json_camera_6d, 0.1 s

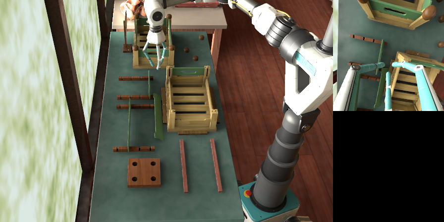R -47 -228 1892, 1 72 70, 96 18 -20, 26, tips 0 -19 199, 17 9 200, -17 10 199. Base. Camera 1328, 2 -71 -71
{"arm": {"position": [-0.047, -0.228, 1.892], "rotation": [0.269, -0.672, 0.691, 0.963, 0.180, -0.200], "gripper": 0.026, "thumb": [0.000, -0.019, 0.199], "index": [0.017, 0.009, 0.200], "middle": [-0.017, 0.010, 0.199]}, "base": [0.000, 0.000, 0.000]}

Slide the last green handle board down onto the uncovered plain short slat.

{"arm": {"position": [-0.080, -0.199, 1.912], "rotation": [0.017, -0.708, 0.706, 1.000, 0.025, 0.001], "gripper": 0.027, "thumb": [0.000, -0.020, 0.199], "index": [0.017, 0.009, 0.200], "middle": [-0.018, 0.010, 0.199]}, "base": [0.000, 0.000, 0.000]}
